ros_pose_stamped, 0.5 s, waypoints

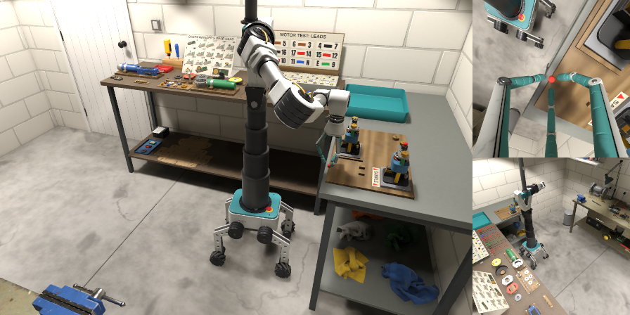R 369 -212 880, 0 -1 -100, 99 -14 0, 30, tips 0 -22 200, 19 11 199, -18 11 199. Base. Camera 248 -1418 1658, -21 81 -54, 97 23 -2
pose: {position: {x: 0.3689, y: -0.2119, z: 0.8802}, orientation: {x: 0.754, y: 0.657, z: -0.001, w: 0.003}}
gripper: {position: 0.0303}
thumb: {thumb_x: 0.0000, thumb_y: -0.0219, thumb_z: 0.1996}
index: {index_x: 0.0185, index_y: 0.0107, index_z: 0.1992}
middle: {middle_x: -0.0185, middle_y: 0.0107, middle_z: 0.1992}
base: {forward: 0.0000, left: 0.0000, turn_left: 0.000}

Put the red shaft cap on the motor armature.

pose: {position: {x: 0.3693, y: -0.2112, z: 0.8656}, orientation: {x: 0.757, y: 0.654, z: 0.000, w: 0.000}}
gripper: {position: 0.0100}
thumb: {thumb_x: 0.0000, thumb_y: -0.0097, thumb_z: 0.1981}
index: {index_x: 0.0072, index_y: 0.0042, index_z: 0.1973}
middle: {middle_x: -0.0071, middle_y: 0.0042, middle_z: 0.1973}
base: {forward: 0.0002, left: 0.0001, turn_left: 0.001}
